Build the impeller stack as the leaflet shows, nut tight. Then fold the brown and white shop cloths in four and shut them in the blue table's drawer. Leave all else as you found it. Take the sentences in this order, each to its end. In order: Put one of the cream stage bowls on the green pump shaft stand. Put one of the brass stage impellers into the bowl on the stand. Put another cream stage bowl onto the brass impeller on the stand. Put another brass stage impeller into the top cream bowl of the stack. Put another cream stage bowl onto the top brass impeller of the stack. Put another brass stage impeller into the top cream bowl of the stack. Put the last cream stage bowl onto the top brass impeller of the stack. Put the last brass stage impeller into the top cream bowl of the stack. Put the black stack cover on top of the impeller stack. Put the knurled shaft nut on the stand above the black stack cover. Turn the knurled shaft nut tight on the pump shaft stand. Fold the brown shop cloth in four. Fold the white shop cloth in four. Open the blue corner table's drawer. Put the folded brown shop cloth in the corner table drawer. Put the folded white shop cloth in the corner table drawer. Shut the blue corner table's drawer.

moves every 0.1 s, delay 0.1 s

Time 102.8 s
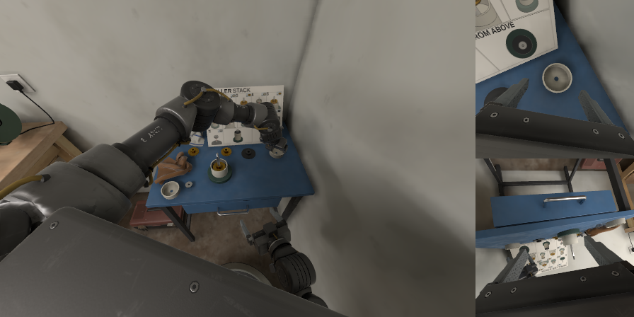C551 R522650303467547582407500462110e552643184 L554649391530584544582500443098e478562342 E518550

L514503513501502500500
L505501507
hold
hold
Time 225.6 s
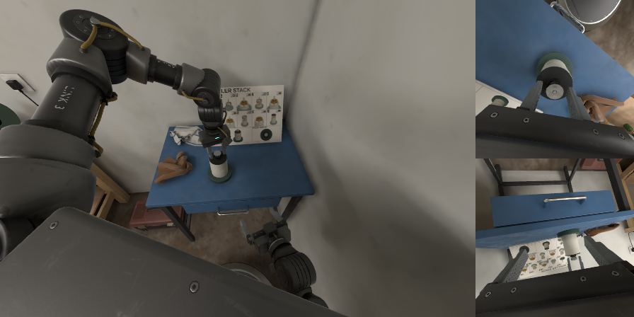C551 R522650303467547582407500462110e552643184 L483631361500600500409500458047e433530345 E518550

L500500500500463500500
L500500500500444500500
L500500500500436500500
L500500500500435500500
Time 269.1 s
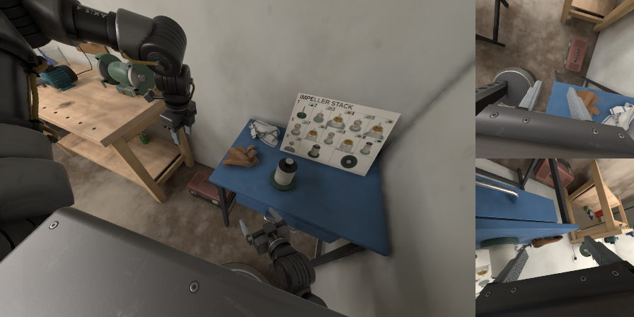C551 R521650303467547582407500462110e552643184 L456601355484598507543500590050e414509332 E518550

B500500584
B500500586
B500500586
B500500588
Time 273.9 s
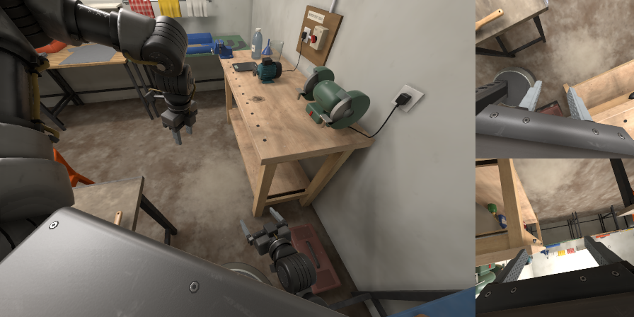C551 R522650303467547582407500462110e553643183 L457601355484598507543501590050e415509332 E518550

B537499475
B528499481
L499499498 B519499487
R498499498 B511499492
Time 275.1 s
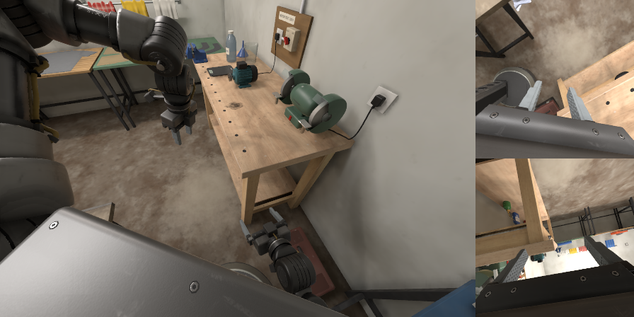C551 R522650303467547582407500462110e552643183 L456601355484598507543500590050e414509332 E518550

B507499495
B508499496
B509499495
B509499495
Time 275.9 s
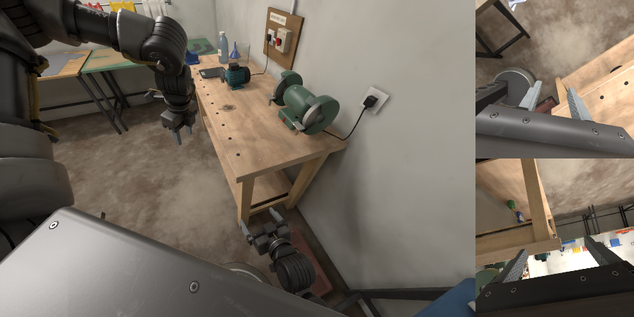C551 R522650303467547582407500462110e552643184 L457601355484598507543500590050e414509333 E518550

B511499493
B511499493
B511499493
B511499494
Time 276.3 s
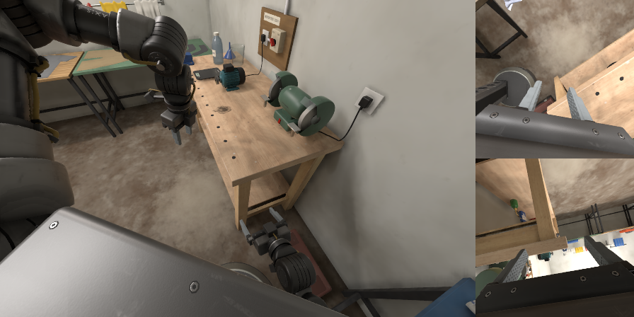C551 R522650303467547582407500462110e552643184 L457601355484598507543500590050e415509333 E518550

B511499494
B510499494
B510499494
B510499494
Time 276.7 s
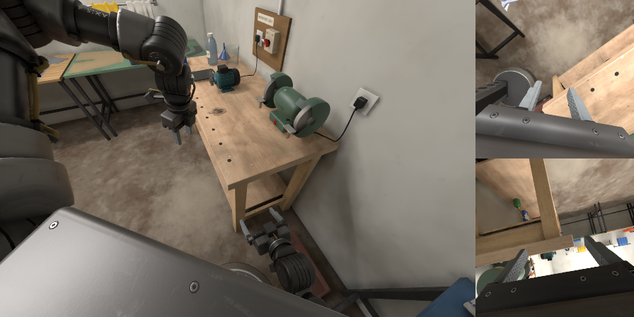C551 R522650303467547582407500462110e552643184 L457601355484598507543500590050e415509333 E518550

B510499495
B509499496
B508499495
B507499496
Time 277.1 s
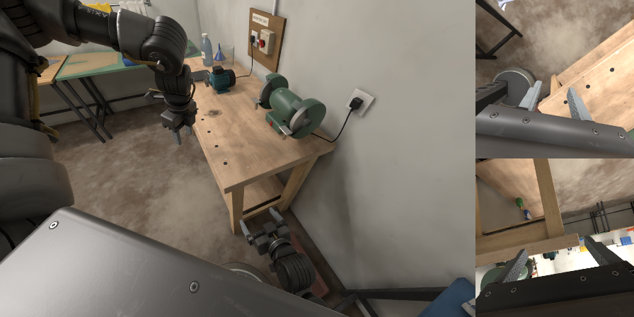C551 R522650303467547582407500462110e552643184 L457601355484598507543500590050e414509333 E518550

B507499496
B506499496
B505499497
B504499496
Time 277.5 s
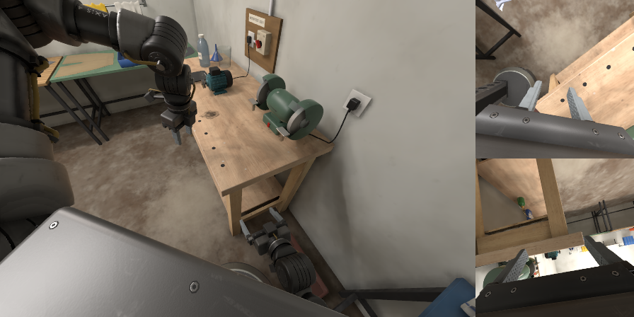C551 R522650303467547582407500462110e552643184 L457601355484598507543500590050e414509332 E518550

B504499497
B503499497
hold
hold
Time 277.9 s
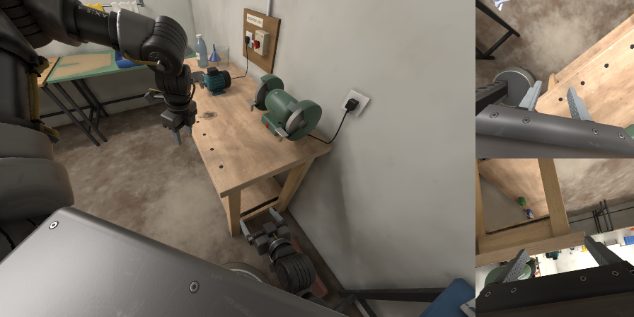C551 R522650303467547582407500462110e552643184 L457601355484598507543500590050e414509333 E518550

hold
hold
hold
hold
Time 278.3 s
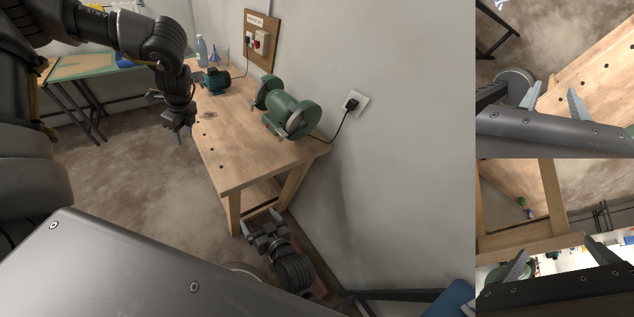C551 R522650303467547582407500462110e552643184 L457601355484598507543500590050e414509333 E518550

hold
hold
hold
hold
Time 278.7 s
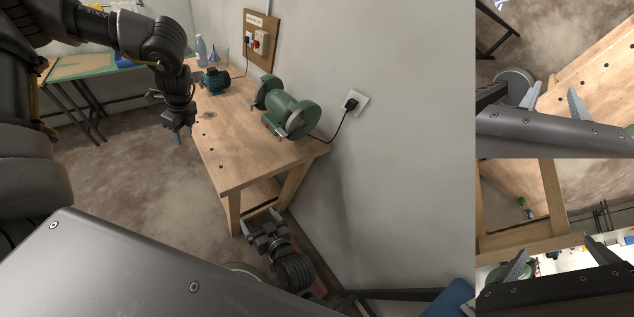C551 R522650303467547582407500462110e552643184 L457601355484598507543500590050e414509333 E518550

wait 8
B500500500
hold
hold
hold
hold
hold
B500500494
B500500484
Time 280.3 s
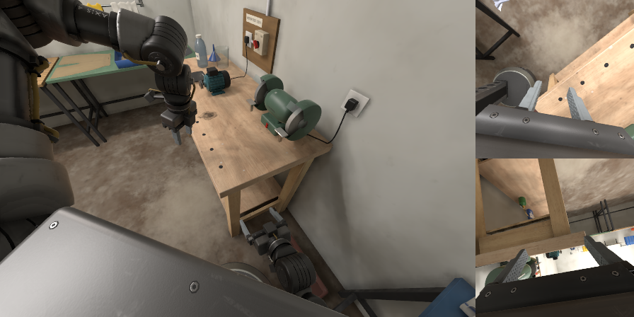C551 R522650303467547582407500462110e552643184 L457601355484598507543500590050e414509332 E518550

B500500471
L502500500 B500500458
R502500500 B500500447
L502500500 B500500438
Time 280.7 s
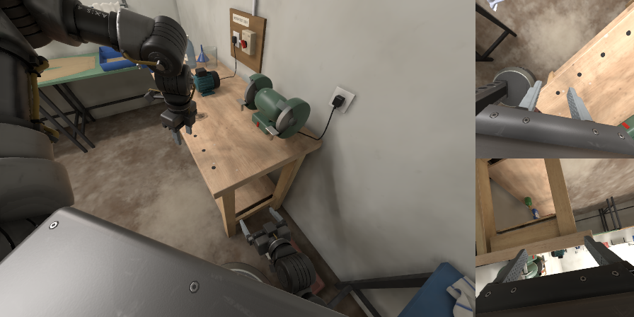C551 R522650303467547582407500462110e552643184 L457601355484598507543500590050e415509333 E518550

L502499500 B500500432
B499500425
B499500423
L500500500 B499500420
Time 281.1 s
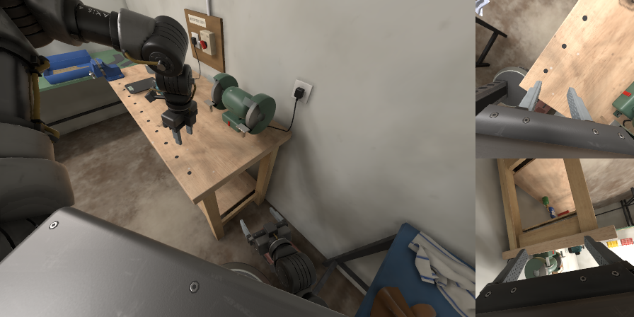C551 R522650303467547582407500462110e553643183 L457601355484598507543500590050e415509332 E518550

B499500421
B499500427
B499500433
B499500439
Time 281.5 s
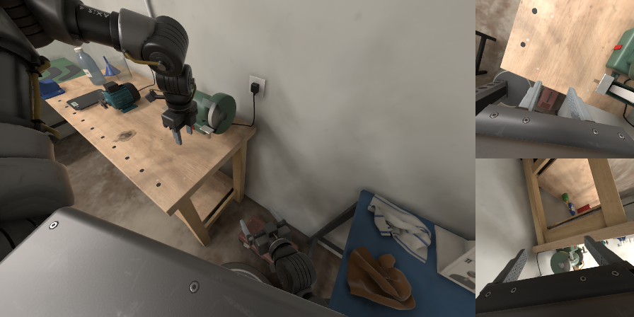C551 R522650303467547582407500462110e552643182 L457601355484598507543500590050e417509335 E518550

B499499449
B499499460
B499499471
R499500500 L498500499 B499499485
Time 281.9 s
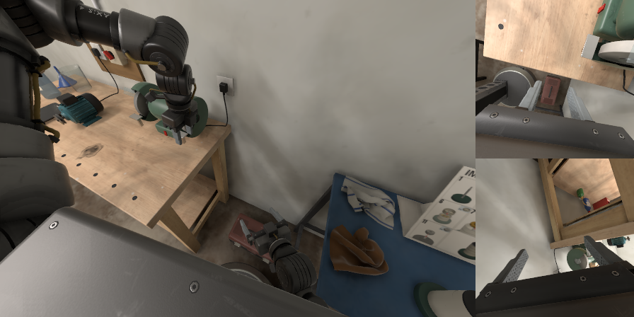C551 R522650303467547582407500462110e552643183 L457601355484598507543500590050e415509333 E518550

hold
hold
L499500500
R500500500
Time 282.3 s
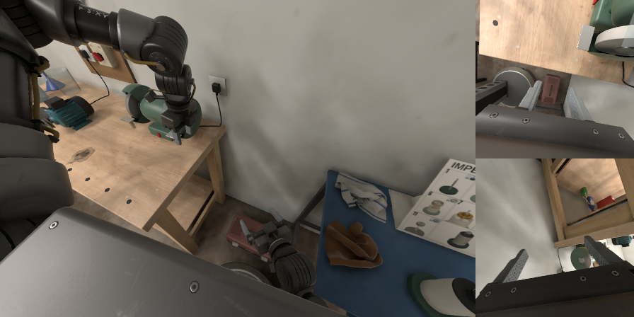C551 R522650303467547582407500462110e553643184 L457601355484598507543500590050e415509333 E518550

hold
hold
B500500500
R499498502501500500500
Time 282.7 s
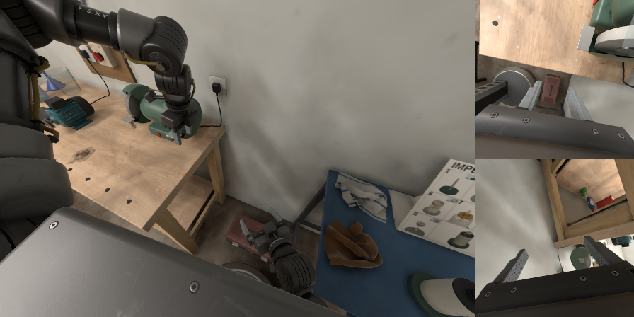C551 R522650303467547582407500462110e552643184 L457601355484598507543500590050e414509333 E518550

R498495504502499500500
R497490508504498500500
R496486511506497499500e511506513
R494483513507496499500
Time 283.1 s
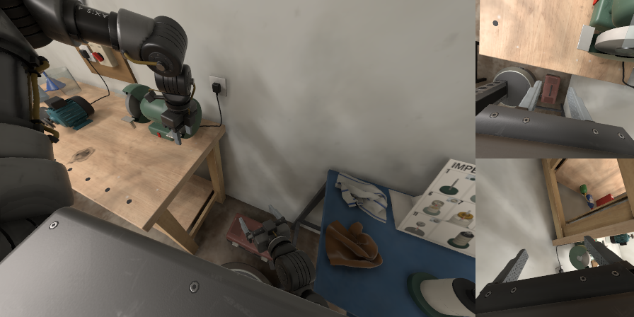C551 R521648305465544583408502461110e553643185 L457601355484598507543500590050e414509333 E518550

R491479515508495499500
R490475517510494499500e517508525
R488471518512493498500e521508529
R487469518513492497500e524507533
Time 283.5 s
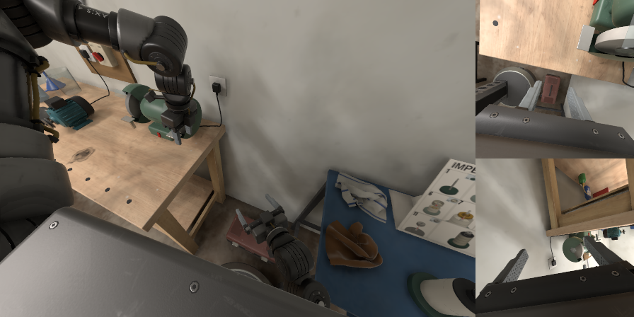C551 R518639311460534585411508455110e558646193 L457601355484598507543500590050e414509333 E518550

R485466517514491497500e524506537
R483465516514490497500e527504540
R482463514515489496500e529502543
R481462512516488495500e531498546
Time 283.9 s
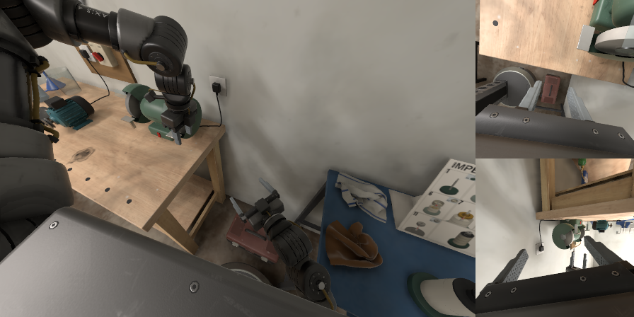C551 R511625318451520585418522447110e567649208 L457601355484598507543500590050e414509333 E518550

R481463509516487495500e533495549
R480464506516486494500e534491551
R481467503516486493500e536487553
R482469501516485491500e537482554
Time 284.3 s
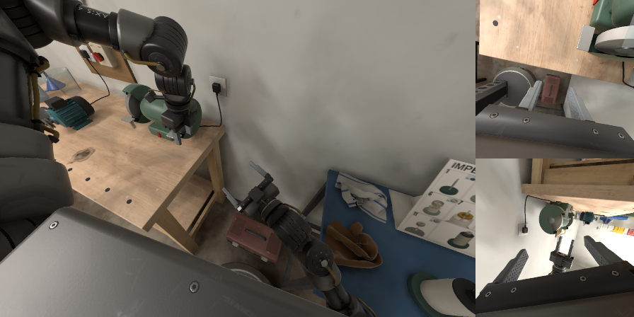C551 R503611322437507578431541440110e579647226 L457601355484598507543500590050e414509333 E518550

R483473499515485490500e538476555
R485477498515485489500e537470554
R487481496514485488500e538465552
R491485496513486487500e538460550
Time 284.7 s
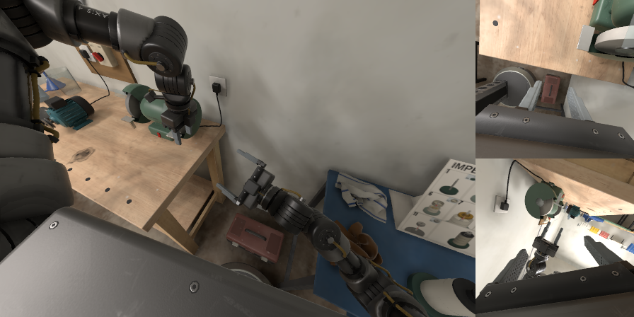C551 R497600322424502564450562439110e594638248 L457601355484598507543500590050e414509332 E518550

R494489494513485486500e536455548
R491494487514482484500e533451546
R483503472516474482500e526447544
R477516451517465479500e518444543
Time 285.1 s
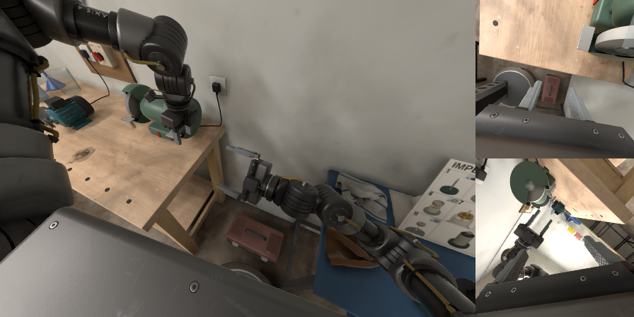C551 R493596318412508546479580445110e608621267 L457601355484598507543500590050e414509332 E518550

R479527436517458477500e510443542
R490531436516458477500e503442541
R502527449514463477500e498439539
R512523463513469478500e494436536
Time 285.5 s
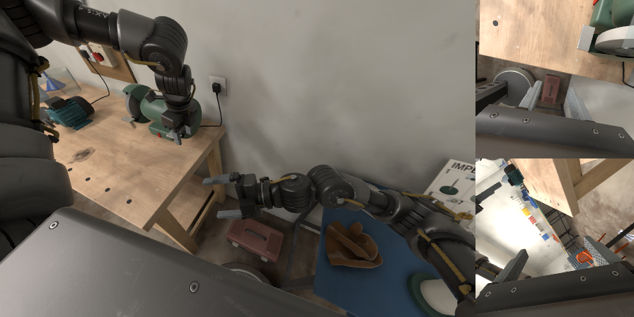C551 R487607295405532500530590467110e613599283 L457601355484598507543500590050e414509333 E518550

R520520474512473478500e492435531
R526520481511476478500e489435526
R532518487510479477500e488435521
R537517492509481476500e486438516
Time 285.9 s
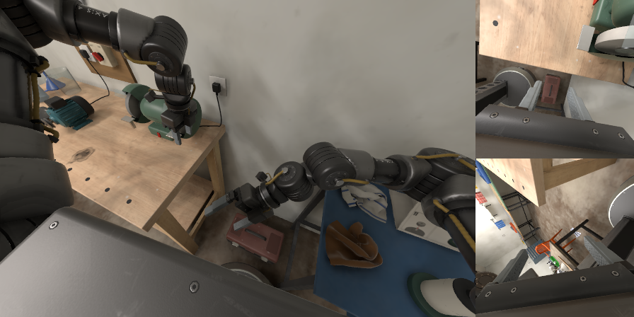C551 R497616285427564476565576501110e610568297 L457601355484598507543500590050e414509332 E518550

R541514497508483477500e487439512
R544510501507486477500e486441507
R545506504505488478500e486445503
R545502506505490478500e486448501
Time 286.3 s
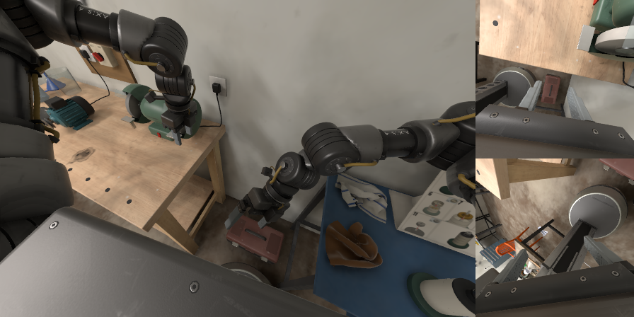C551 R512620285452583471582554520110e606551300 L457601355484598507543500590050e414509333 E518550

R543499508504492480500e486453498
R541495508503494482500e486456495
R539492509503496483500e487459493
R535490509503498484500e489465493
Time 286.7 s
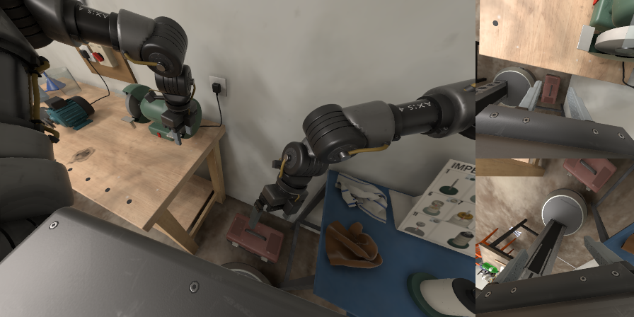C551 R529619288479594472590530530110e601531299 L457601355484598507543500590050e414509333 E518550

R531490509503499486500e490470493
R527490508502500489500e493473492
R523490507501500491500
R519491505501501493500
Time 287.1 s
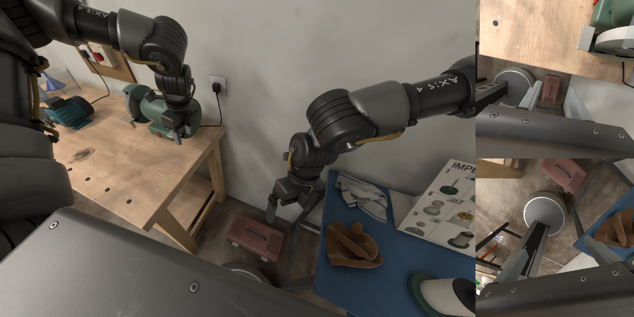C551 R541615291496597475594513532110e598518296 L457601355484598507543500590050e414509333 E518550

R514493504501501494500
R509495503501501496500
R504497502
R501499500
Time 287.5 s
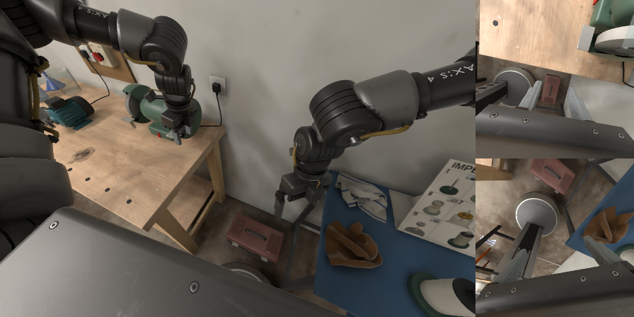C551 R546612293502597476595505531110e597513294 L457601355484598507543500590050e414509333 E518550

hold
hold
B500500498
B500500490
B500500478
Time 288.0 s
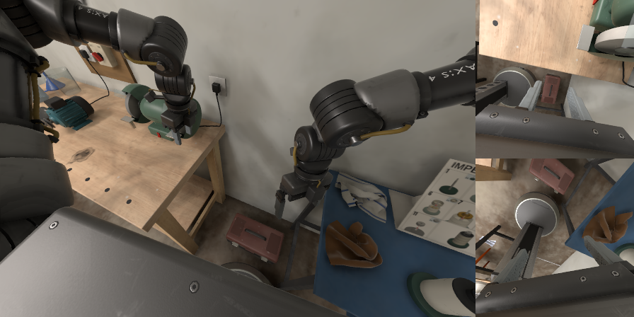C551 R547612293502597476595505531110e597513294 L457601355484598507543500590050e414509332 E518550

B500500465
R503500499 L503499500 B500500454
B500500445
B500500437
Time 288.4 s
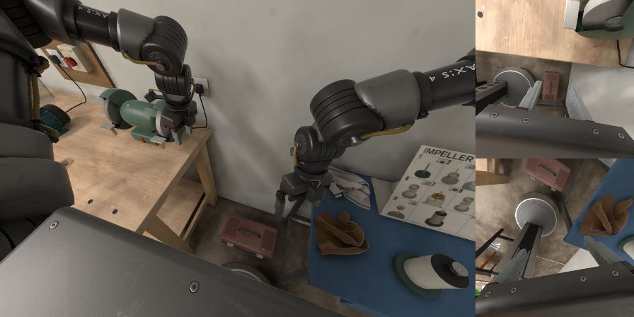C551 R547612292502597476595505531110e596513296 L457601355484598507543500590050e412509331 E518550

L501500500 B500500430
B500500424
B500500422
B499500420
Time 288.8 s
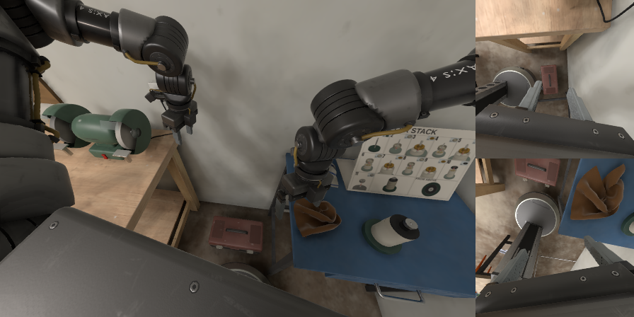C551 R547612292502597476595505531110e595513296 L457601355484598507543500590050e412509330 E518550

R501500499 B499500422
B500500424
B500500429
B500500436
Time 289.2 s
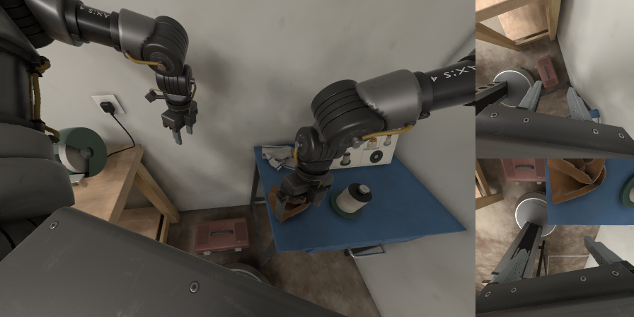C551 R547612292502597476595506531110e595513296 L457601355484598507543500590050e412509331 E518550

B500500443
R499500500 B500500453
L499500499 B499500465
B499500476
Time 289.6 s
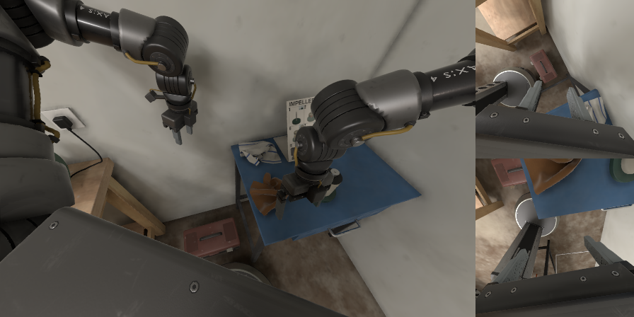C551 R547612292502597476595506531110e596513295 L457601355484598507543501590050e413509332 E518550

B500500488
R498499500 L498500499
L498500500
R499500501
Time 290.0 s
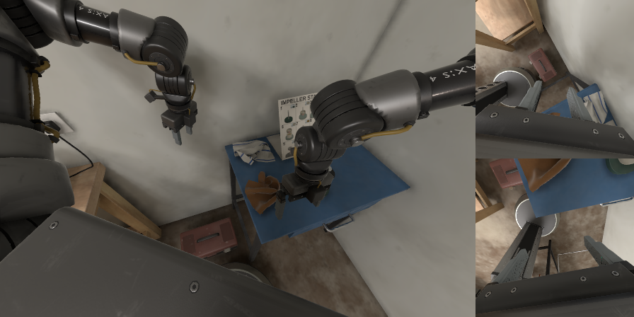C551 R547612293502597476595506531110e597513294 L457601355484598507543500590050e414509333 E518550

hold
hold
hold
hold
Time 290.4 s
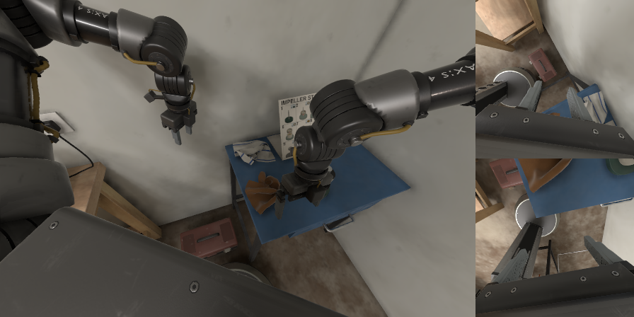C551 R546612293502597476595505531110e597513294 L456601355484598507543500590050e414509333 E518550

hold
E489508
E465523
E440540
E429547
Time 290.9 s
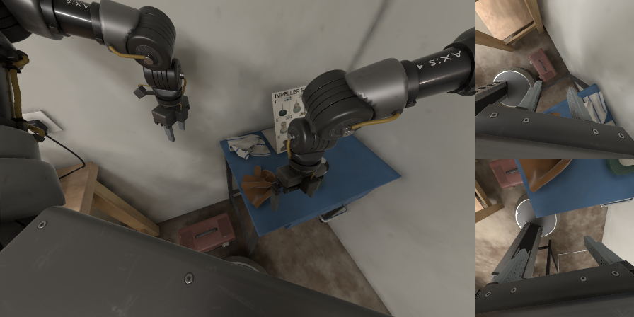C553 R542611296504597476592505538110e592512301 L447600352484598506537500593050e407508326 E514553

E442538
hold
hold
hold
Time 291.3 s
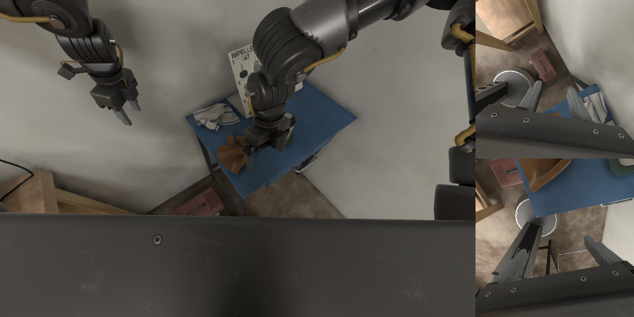C562 R526608305509597478581505558110e573509321 L421597338483598502514500599050e387505304 E501562

hold
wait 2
L501500500500500500486
L503501500500502500500
L508503501500504499500
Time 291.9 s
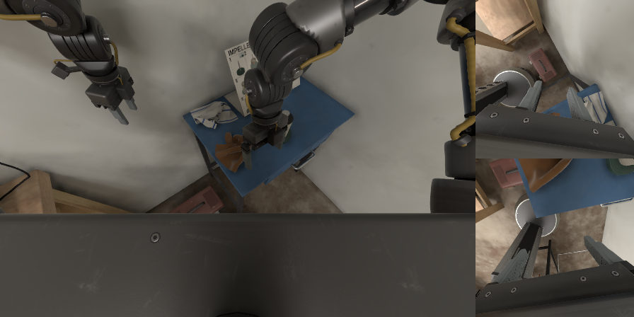C562 R525608305509597478581505559110e573509322 L420597337483598502513500599046e387505303 E500562

L515507501499508499500
L522511502498512498500
L528514503498516498500
L532514504499518497500
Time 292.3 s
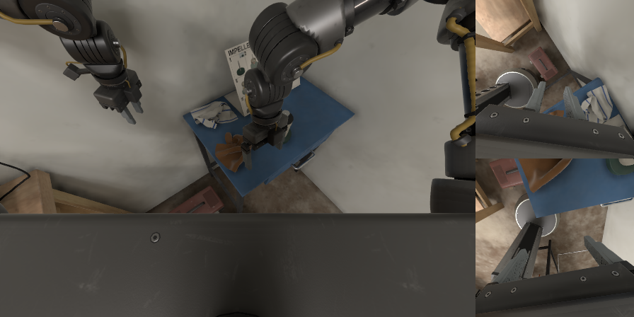C562 R525608305510597478581505559110e573509322 L426600337484599502524501597036e390507306 E500562

L534515504498519497500
L534516503498519497500
L534516504498519497500e523507516
L534516504498519497500e523506515
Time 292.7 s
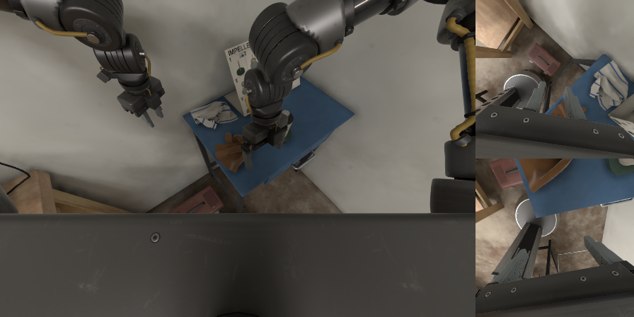C562 R525608305510597478581505559110e573509322 L440607339489599503551503586036e400511314 E500562

L534515503498519497500
L534516503498519497500
L534516503499519497500
L533516503499519497500
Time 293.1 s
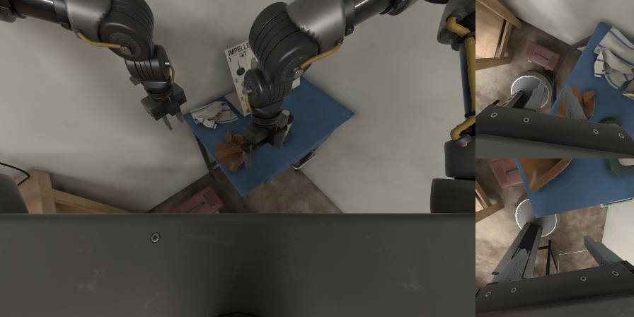C562 R525608305509597478581505559110e573509322 L452612340493600503569503572036e407513319 E500562

L534516503498519496500
L533516503498519497500
L532519504498519497500
L530522506499519498500e528514511
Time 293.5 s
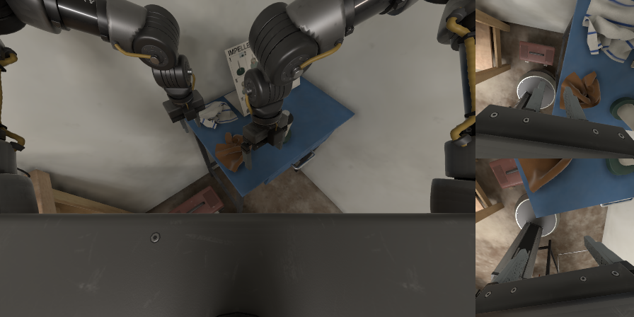C562 R525608305510597478581505559110e573509322 L465619341498600501586501551036e416519324 E500562

L527527507499519499500
L524531508500519499500
L522534509500519499500
L520535510501519499500
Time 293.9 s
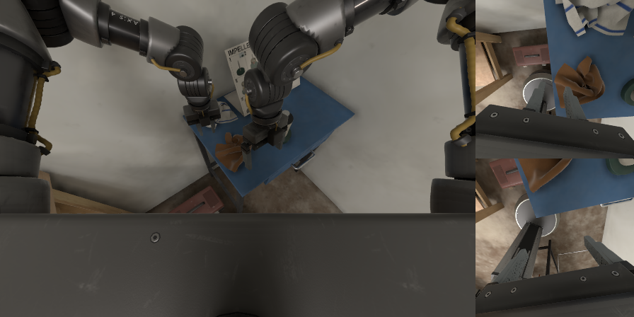C562 R525608305509597478581505559110e572509322 L477629344500600500596501527036e428526328 E500562

L519532510501517500500
L516528508501515500500
L512520505500511500500
L507512503500507500500
